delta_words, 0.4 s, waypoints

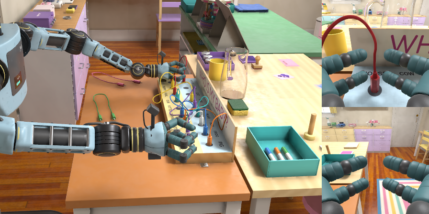R 102 470 838, 100 0 9, 9 -1 -100, 19, tips 19 -18 109, 19 18 109, -19 18 109, -19 -18 109. L 130 602 1685, 100 1 9, 9 0 -100, 20, tips 19 18 109, 19 -18 109, -19 -19 109, -19 18 109. Base. Camera 696, 1 42 91, 100 -2 0

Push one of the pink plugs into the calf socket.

R right 0 close 1t500500500i500500500m500500500r500499500 L left 10 up 3 away 1 close 1t500500500i500500500m500501501r500499501 B500500500
